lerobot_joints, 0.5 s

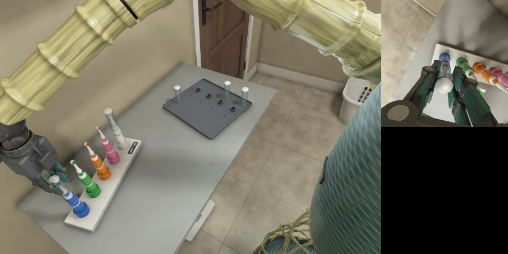R joints 121 -12 45 69 -37 -63 43, 788 259 198, 0 0 -100, 19 -98 0, 24. Torso joints 663. Base. Camera 290 367 724, 37 -59 -72, -88 -46 -7
{"j1.pos": 120.7, "j2.pos": -12.2, "j3.pos": 45.1, "j4.pos": 69.2, "j5.pos": -37.0, "j6.pos": -62.6, "j7.pos": 43.5, "grip.pos": 21, "t1.pos": 663.0, "forward.pos": 0.0, "left.pos": 0.0, "turn_left.pos": 0.0}

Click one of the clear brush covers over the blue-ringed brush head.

{"j1.pos": 119.3, "j2.pos": -12.8, "j3.pos": 44.2, "j4.pos": 68.8, "j5.pos": -37.3, "j6.pos": -61.4, "j7.pos": 43.4, "grip.pos": 1, "t1.pos": 662.1, "forward.pos": 0.0, "left.pos": 0.0, "turn_left.pos": 0.0}
